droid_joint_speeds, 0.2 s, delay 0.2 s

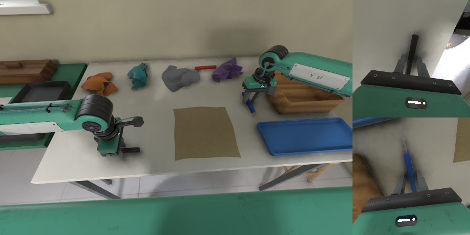R joints 87 60 -95 101 -92 82 -141, 580 -362 18, 0 1 -100, -2 100 1, 32. L joints 77 52 -89 140 78 -90 -1, 363 182 20, 0 0 -100, -100 -1 0, 32. Torso joints 508. Head -3 53. Camera 129 -4 511, 60 -3 -80, -5 -100 0

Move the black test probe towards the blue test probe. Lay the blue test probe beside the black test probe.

[0.01, 0.00, 0.01, 0.00, 0.02, 0.02, 0.04, 0.78, 0.00, 0.01, 0.00, 0.00, 0.01, 0.00, -0.01, 0.78, 0.000, 0.00, 0.00]
